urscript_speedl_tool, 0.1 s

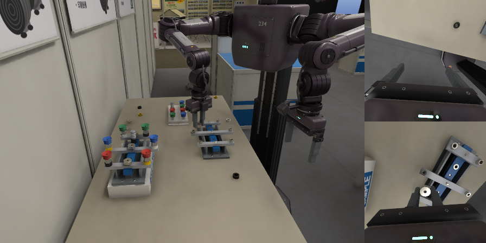R 63 491 988, 0 100 1, 82 0 57, 27. L 357 418 662, 0 100 0, -20 0 98, 110. Base. Camera 609, -1 44 90, 100 2 0

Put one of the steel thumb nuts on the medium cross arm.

speedl(in_tool([-0.227, 0.022, -0.021, 0.01, -0.01, -0.67]), a=5) # right
rq_move(252) # right
speedl(in_tool([0.000, 0.000, 0.000, 0.00, 0.00, 0.00]), a=5) # left
rq_move(0) # left
set_base([0.000, 0.000, 0.00])
